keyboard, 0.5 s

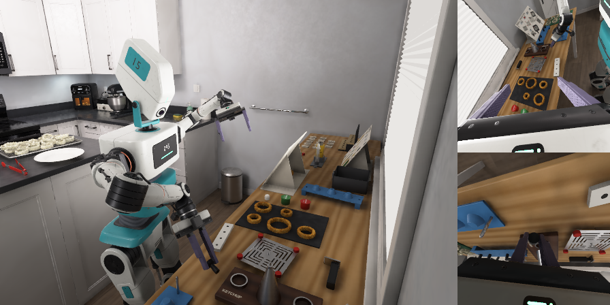R -66 645 764, 43 78 -46, 75 -3 66, 28. L 33 338 1304, 22 59 -78, -93 37 1, 128. Base. Camera 1566, 0 32 95, 100 0 0

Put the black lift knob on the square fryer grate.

R> d37 r20 s5 i13 e13 l2 x28
